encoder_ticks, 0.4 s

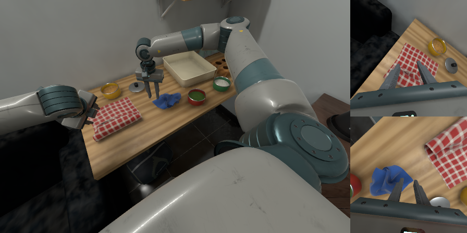R joints 96 41 -102 103 -87 81 -76, 604 -219 60, 0 1 -100, 68 73 1, 36. L joints 89 29 -92 127 53 -95 -39, 598 91 111, 57 4 -82, 58 -72 37, 60. Torso joints 628. Base. Head -34 54. Camera 117 -42 543, 49 -33 -81, -56 -83 0
3140,2517,888,3226,1053,2967,1187,36,3060,2381,1003,3495,2654,962,1602,60,628,0,0,2048,1663,2657

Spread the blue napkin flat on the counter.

3136,2536,885,3232,1042,2969,1120,36,3072,2300,883,3536,2479,890,1555,60,628,0,0,2048,1663,2657
